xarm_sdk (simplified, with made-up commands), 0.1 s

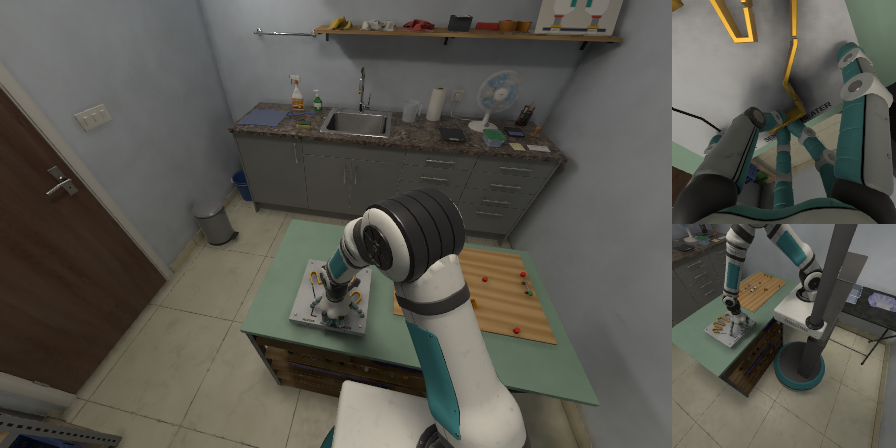R 397 281 885, -3 0 -100, -100 1 3, 6, tips 0 -9 146, 89 -29 145, 7 9 147, -7 9 147, -90 -29 145. Base. Head 11 44. Camera 22 205 1713, 70 14 -70, 20 -98 0
arm.set_servo_cartesian([397.3, 281.4, 885.0, 178.3, -0.2, -90.4])
arm.set_gripper_position(32)
arm.move_thumb(0.0, -9.4, 146.2)
arm.move_index(89.2, -29.1, 145.1)
arm.move_middle(7.3, 9.2, 146.9)
arm.move_ring(-7.3, 9.3, 146.7)
arm.move_little(-89.6, -28.9, 145.3)
base.move(0.0, 0.0, 0.0)
head.move(11.4, 44.2)

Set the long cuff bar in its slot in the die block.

arm.set_servo_cartesian([397.4, 281.2, 895.0, 178.2, -0.2, -90.2])
arm.set_gripper_position(55)
arm.move_thumb(0.0, -12.1, 145.4)
arm.move_index(88.9, -28.9, 145.2)
arm.move_middle(8.1, 11.0, 146.1)
arm.move_ring(-8.1, 11.0, 145.8)
arm.move_little(-89.5, -28.9, 145.4)
base.move(-0.1, 0.0, 0.0)
